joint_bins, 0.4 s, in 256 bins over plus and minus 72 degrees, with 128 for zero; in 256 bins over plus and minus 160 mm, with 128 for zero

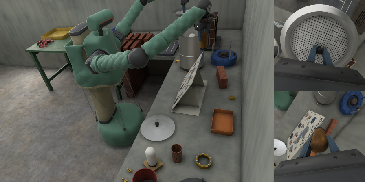R joints 112 31 -88 77 -68 98 -87, 870 -118 424, 1 18 -98, 68 72 14, 49. L joints 147 64 -128 98 114 -102 28, 686 520 413, 0 0 -100, 0 100 0, 21. Torso joints 469. Camera 884 -1464 1002, -31 75 -58, 95 27 -17

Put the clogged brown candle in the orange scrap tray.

124 137 126 124 127 125 134 90 128 128 128 128 128 128 128 0 127
